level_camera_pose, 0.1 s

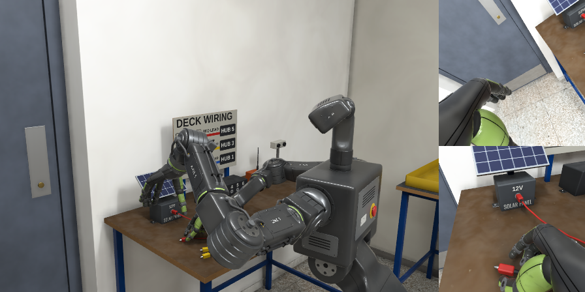R -118 669 1383, -63 77 -12, -20 -1 98, 17, tips 15 24 125, 15 70 125, 6 43 74, -10 40 66, -22 39 60. L -141 410 1031, 1 100 -1, 80 -1 -60, 96, tips 15 12 123, 21 -106 124, 4 -106 125, -13 -107 122, -28 -104 102. Base. Camera 692, 0 23 97, 100 0 0
R470667596437577488480499598017t500500500i500500500m500500500r500500500l500500500 L465603508501600499580499440096t500500500i500500500m500500500r500500500l500500500 B500500500

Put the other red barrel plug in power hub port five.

R471670596437577488480499598017m499501500r500501499 L465603508501600500580499440096
